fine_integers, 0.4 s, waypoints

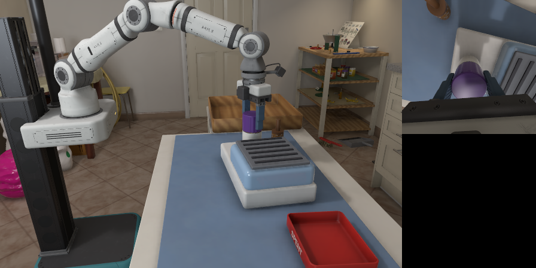R 659 -385 137, 0 0 -100, 32 -95 0, 57. Base. Camera 417 -1227 444, 9 93 -37, 99 -12 -4
65942,-38537,13747,-30998,-5042,-51,5686,0,0,0

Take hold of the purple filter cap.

66007,-38608,13707,-30910,5318,100,7185,-3,0,0
